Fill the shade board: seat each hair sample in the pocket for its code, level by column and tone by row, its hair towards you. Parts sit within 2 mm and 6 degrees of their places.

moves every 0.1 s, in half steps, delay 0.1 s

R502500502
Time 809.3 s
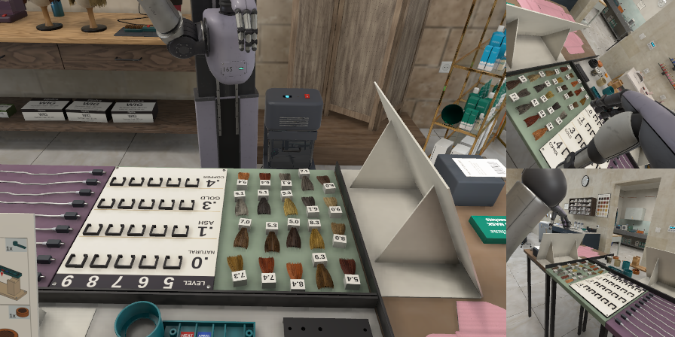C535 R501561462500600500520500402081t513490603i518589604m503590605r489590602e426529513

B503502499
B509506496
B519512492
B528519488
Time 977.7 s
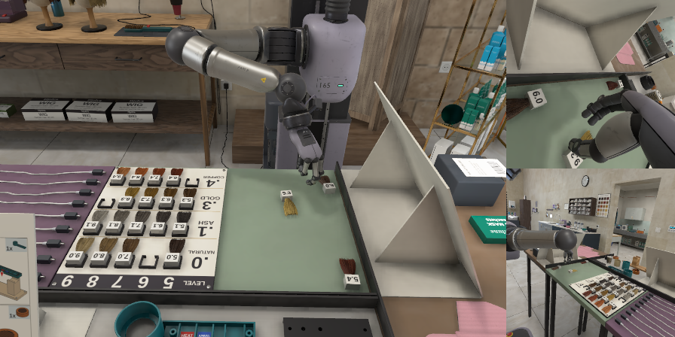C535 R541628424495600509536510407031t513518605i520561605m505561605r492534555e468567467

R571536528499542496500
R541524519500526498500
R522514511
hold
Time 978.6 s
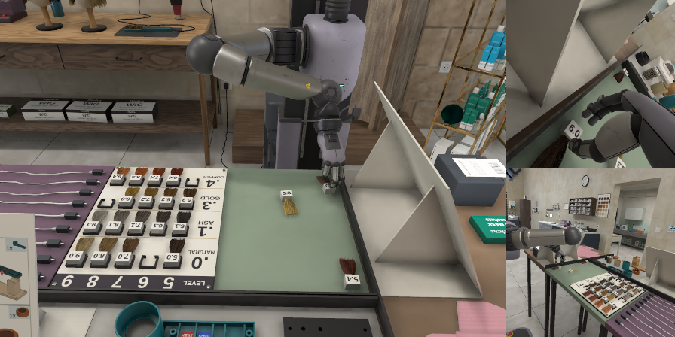C535 R553633429498600509512509401031t513518605i520561605m505561605r492534555e477567457

R500534500
R502530500t500504500i500496500m500497500
R502522500t500505500i500495500m500496500
Ri500495500m500496500
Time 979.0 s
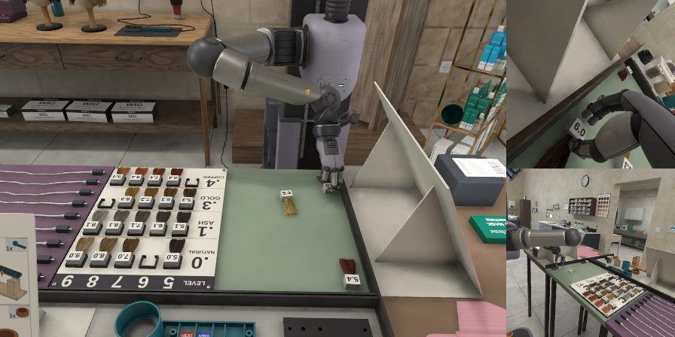C535 R553638429499600510512510401027t513519605i520559605m505559605r492534555e478570456

R502506500t500505500i500495500m500496500
Rt499504500i500495500m500496500
Rt500505500i500499500m500496501
Rt500502499i499498499m501500500
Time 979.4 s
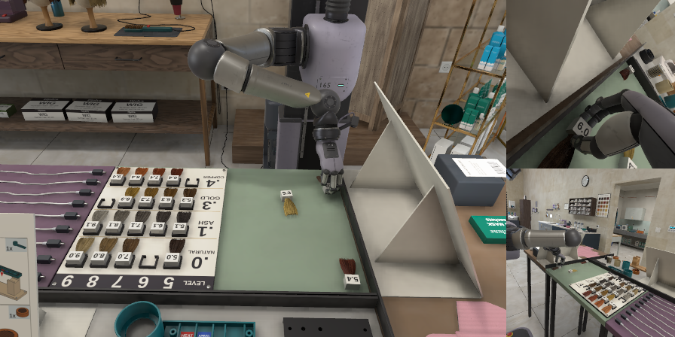C535 R553639428499600509512510401020t513523605i521555606m505555605r492534555e478570456

Rt501506498i499497499m500499499r500500498
hold
R502500502t501507499i500496500m500497499r500500497
R502490502i500496499
R500478502
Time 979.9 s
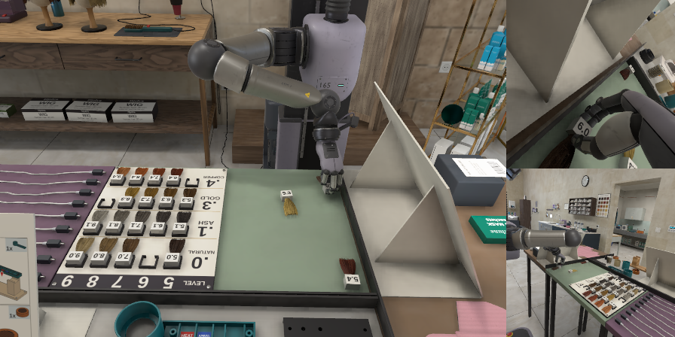C535 R553639429499600510512510401019t513523605i520554606m505555605r492534552e478570456

R498456500i499496499r500500498
R493438495
R476430485e470474532
R453432470500502500500e456482547
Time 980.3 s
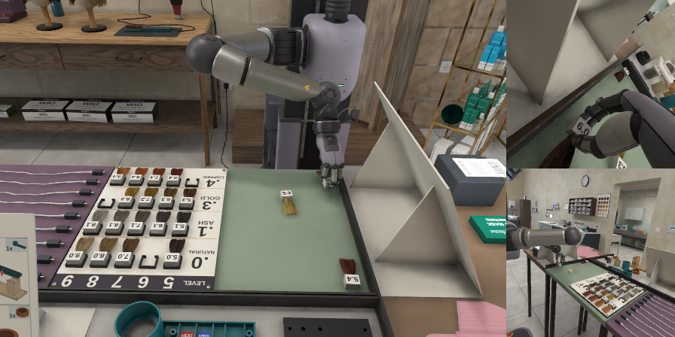C535 R551632428498600509512509401019t513523605i520554606m506555605r492534551e476566458

R421450453500504500500r500501499
R394468434500506500500
R370484419500506500500
R356492411500506500500
